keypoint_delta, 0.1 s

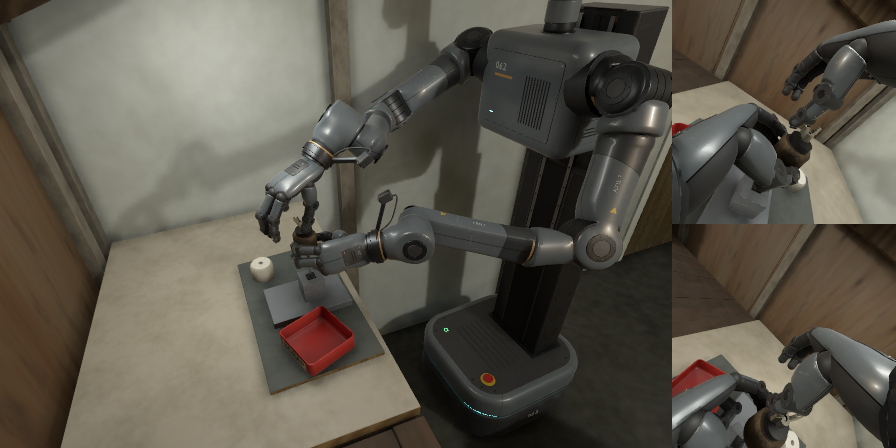R -116 419 619, -18 97 -14, -79 -23 -57, 50, tips 17 13 124, 27 80 125, 6 80 124, -13 40 67. L -90 483 656, -68 29 68, 71 0 71, 40, tips 17 -17 123, 26 -74 124, 6 -74 124, -13 -42 57. Base. Camera 653, -4 55 83, 100 6 0

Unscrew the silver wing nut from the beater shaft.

R516500524497500497504502503t500500500i500499500m500500500r500500500 L499501501490500490511500510t501484497i499507498m500508497r500500500
